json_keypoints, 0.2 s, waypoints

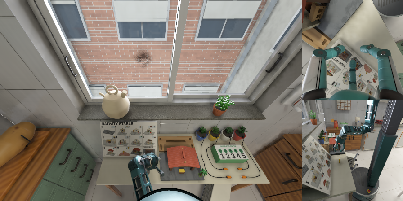R 354 157 117, 25 12 -96, -66 75 -8, 46, tips 0 -32 153, 27 16 152, -27 15 152. Base. Head 25 43. Camera 104 35 949, 66 31 -68, 42 -91 0
{"arm": {"points": [324.4, 142.9, 232.0, 375.7, 132.2, 119.1, 332.5, 181.7, 114.0], "thumb": [0.0, -31.9, 152.5], "index": [26.8, 15.5, 152.0], "middle": [-26.7, 15.4, 152.3]}, "base": [0.0, 0.0, 0.000], "head": [0.438, 0.751]}

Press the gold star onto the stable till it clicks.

{"arm": {"points": [323.5, 182.2, 216.8, 361.4, 168.1, 99.1, 315.0, 215.4, 97.2], "thumb": [0.0, -31.6, 152.6], "index": [26.9, 15.3, 151.7], "middle": [-26.8, 16.0, 152.4]}}
